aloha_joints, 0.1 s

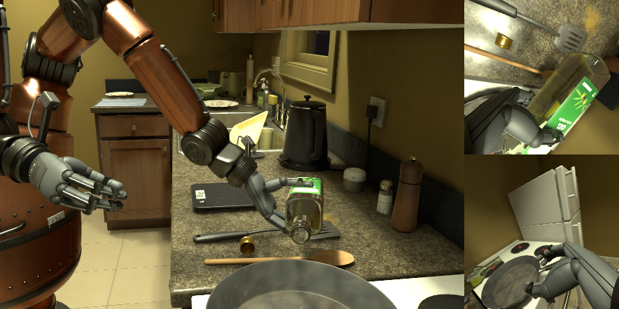R joints -41 55 -38 132 -3 -65 85, 522 -26 227, 53 73 -43, 81 -58 2, 41, tips 13 13 104, 20 66 105, 5 67 105, -8 34 55. L joints -24 71 -47 93 10 -22 -149, 663 277 142, 91 41 0, -4 8 100, 55, tips 15 -5 104, 17 -72 105, 3 -72 105, -11 -72 102. Torso joints 298. Camera 948 -330 434, -57 77 -29, 80 60 1
[-0.413, 1.248, -0.817, 1.622, 0.174, -0.391, -2.608, 0.68, 0.015, -0.005, 0.104, 0.017, -0.072, 0.105, 0.003, -0.072, 0.105, -0.011, -0.072, 0.102, -0.718, 0.958, -0.655, 2.300, -0.051, -1.138, 1.476, 0.51, 0.013, 0.013, 0.104, 0.020, 0.066, 0.105, 0.005, 0.067, 0.105, -0.008, 0.034, 0.055, 0.298]

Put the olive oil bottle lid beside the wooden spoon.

[-0.415, 1.246, -0.818, 1.624, 0.175, -0.391, -2.609, 0.50, 0.017, -0.054, 0.088, 0.017, -0.042, 0.098, 0.004, -0.054, 0.101, -0.010, -0.066, 0.102, -0.718, 0.957, -0.655, 2.302, -0.051, -1.140, 1.476, 0.51, 0.013, 0.012, 0.104, 0.020, 0.066, 0.105, 0.006, 0.066, 0.105, -0.008, 0.034, 0.055, 0.298]
